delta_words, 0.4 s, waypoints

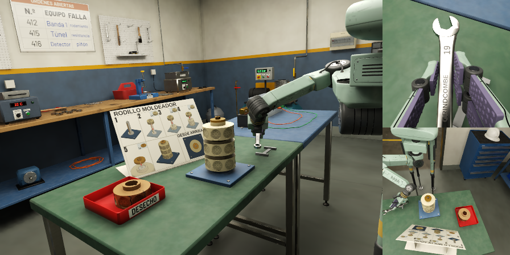R 289 323 1203, 17 63 76, 97 0 -22, 20. Base. Camera 1213, -2 22 98, 100 8 0

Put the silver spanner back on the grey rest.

R right 28 down 27 near 11 cw 18 close 20 B500500500
